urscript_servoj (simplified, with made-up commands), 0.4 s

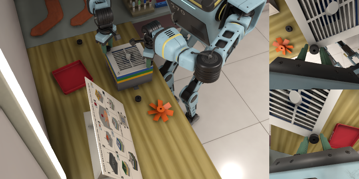R joints 113 39 -92 107 88 -88 -39, 479 -167 143, 0 -1 -100, 96 30 0, 40. L joints 116 22 -96 117 89 -84 39, 380 39 142, 0 -1 -100, -83 -56 1, 40. Torso joints 423. Base. Camera 1068 720 1240, -39 -44 -81, -76 65 0
right: servoj([1.9742, 0.6826, -1.6084, 1.8662, 1.5296, -1.5285, -0.6858])
right: rq_move(163)
left: servoj([2.0289, 0.3817, -1.6766, 2.0465, 1.5473, -1.4649, 0.6891])
left: rq_move(162)
set_torso([0.423])
set_base([0.000, 0.000, 0.0000])

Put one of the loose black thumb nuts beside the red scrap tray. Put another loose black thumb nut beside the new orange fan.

right: servoj([1.9818, 0.6851, -1.6128, 1.8704, 1.5324, -1.5268, -1.0137])
right: rq_move(255)
left: servoj([2.0323, 0.3806, -1.6736, 2.0444, 1.5532, -1.4701, 1.0164])
left: rq_move(255)
set_torso([0.422])
set_base([0.000, 0.000, -0.0001])
